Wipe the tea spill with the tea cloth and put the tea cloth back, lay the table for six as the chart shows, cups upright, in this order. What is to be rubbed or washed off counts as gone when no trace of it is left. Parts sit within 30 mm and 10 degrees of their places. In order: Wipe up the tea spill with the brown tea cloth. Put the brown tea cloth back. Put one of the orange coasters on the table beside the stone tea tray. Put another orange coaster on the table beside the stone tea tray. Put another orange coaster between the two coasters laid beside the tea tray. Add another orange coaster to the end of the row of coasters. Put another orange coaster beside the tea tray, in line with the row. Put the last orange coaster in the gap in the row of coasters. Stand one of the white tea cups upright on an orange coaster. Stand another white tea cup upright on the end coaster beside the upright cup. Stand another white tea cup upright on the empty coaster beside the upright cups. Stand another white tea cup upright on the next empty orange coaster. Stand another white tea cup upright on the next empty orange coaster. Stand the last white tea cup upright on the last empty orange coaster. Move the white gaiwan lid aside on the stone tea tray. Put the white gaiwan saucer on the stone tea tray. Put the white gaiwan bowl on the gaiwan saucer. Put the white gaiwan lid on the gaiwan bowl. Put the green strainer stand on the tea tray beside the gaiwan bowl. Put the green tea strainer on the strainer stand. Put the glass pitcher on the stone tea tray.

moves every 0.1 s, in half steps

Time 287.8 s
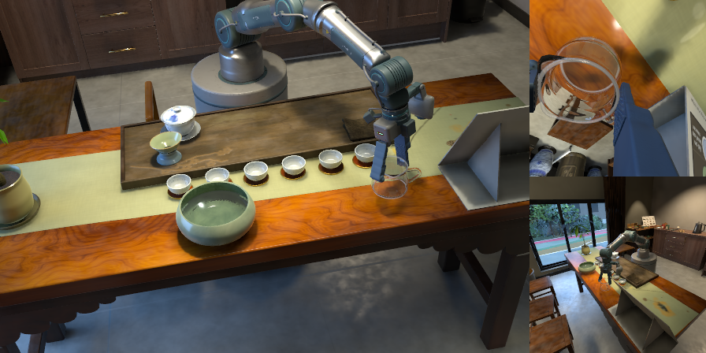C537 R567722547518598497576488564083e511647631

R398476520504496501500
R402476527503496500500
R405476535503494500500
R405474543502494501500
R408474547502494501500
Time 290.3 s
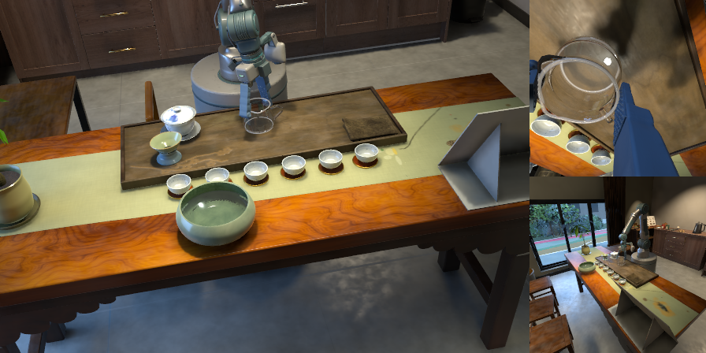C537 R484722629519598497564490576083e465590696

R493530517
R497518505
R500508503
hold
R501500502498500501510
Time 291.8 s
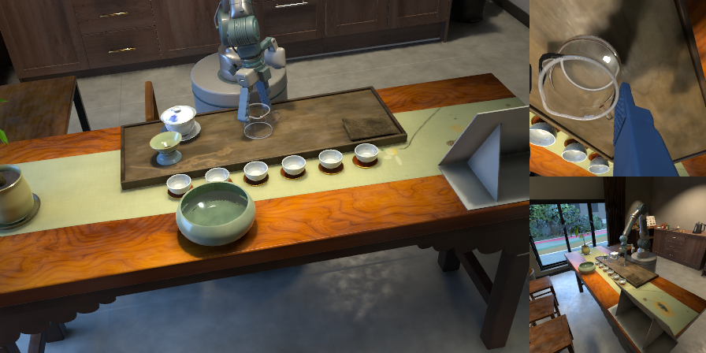C537 R484726630518598497564490576090e466591693

hold
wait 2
R500494503
R501488504
R501474504
R500458503
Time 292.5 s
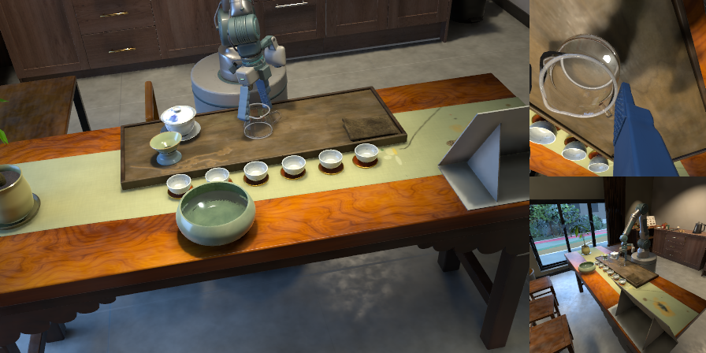C537 R484724631518598497564491576090e466590695

R497440497500496500500
R496426490501492502500
R500420469500482503500
R504418448499472506500
R507418424499460508500
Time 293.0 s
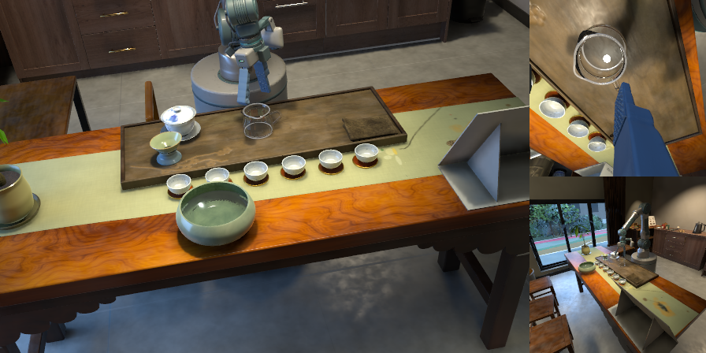C537 R484706625517599498555492583090e465590703

R510416411498454511500
R512416405497450511500
R511416405496448511500
R511416402495448510500
R512418404494448510500
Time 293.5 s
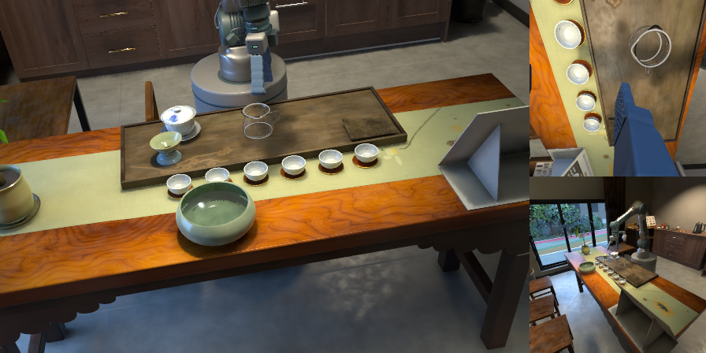C537 R486687604508600501521497598090e467592689

R513422409495452509500
R510430419497458508500
R506448438498468508500
R505466460498478506500
R504482482498488502500
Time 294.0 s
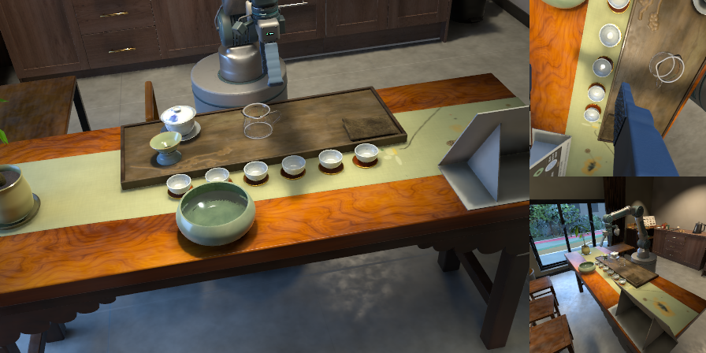C537 R488670584500600500485500599090e471596676

hold
hold
hold
hold
hold
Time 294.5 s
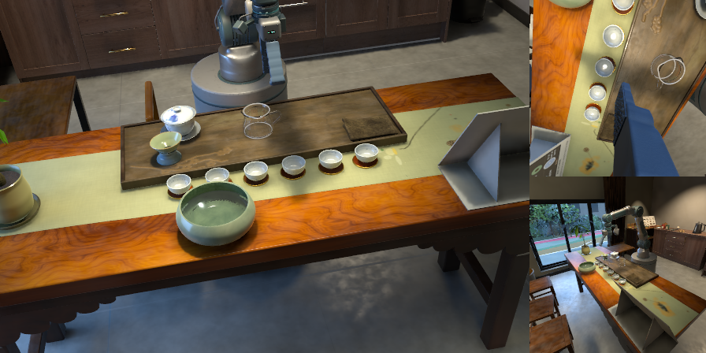C537 R489669583501600500483500598090e471596675

R500498502
hold
hold
hold
hold
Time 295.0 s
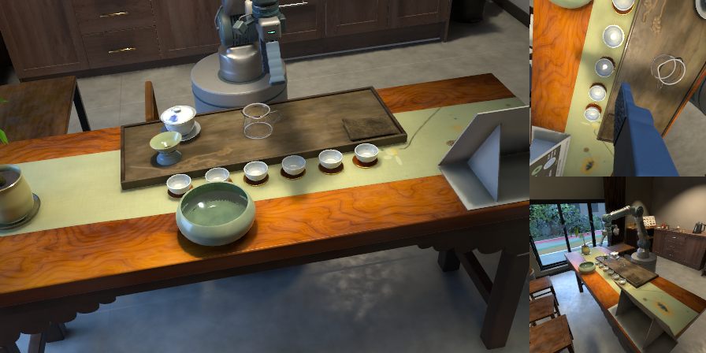C537 R489669583501600500483500598090e471596675

done
